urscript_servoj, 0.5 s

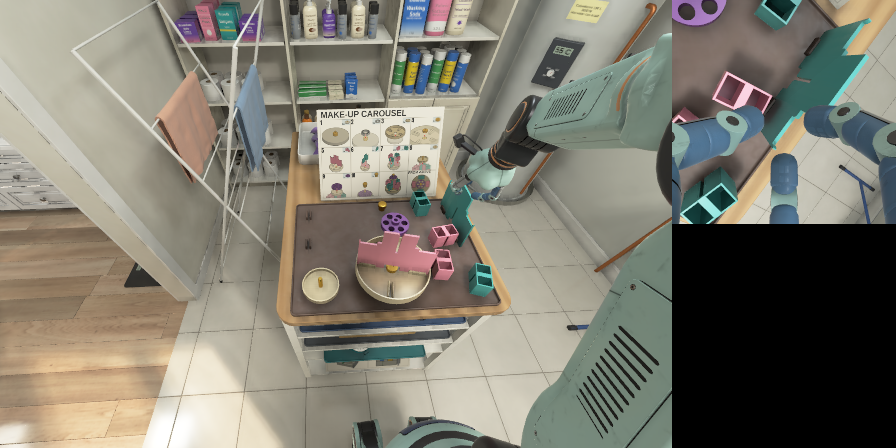R joints 19 13 104 13 33 52, 527 -155 1079, 40 -5 -92, 17 -98 12, 29, tips 0 -23 146, 19 11 146, -20 11 147. Torso joints 286. Base. Camera 49 206 1533, 64 -4 -76, -6 -100 0
servoj([0.3281, 0.2287, 1.8164, 0.2209, 0.5796, 0.9002])
rq_move(203)
set_thumb([0.000, -0.023, 0.146])
set_index([0.019, 0.011, 0.146])
set_middle([-0.020, 0.011, 0.147])
set_torso([0.286])
set_base([0.000, 0.000, 0.0000])

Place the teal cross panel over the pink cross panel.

servoj([0.4265, 0.4014, 1.6429, 0.3826, 0.6132, 0.8820])
rq_move(201)
set_middle([-0.020, 0.012, 0.147])
set_base([0.000, 0.000, -0.0001])
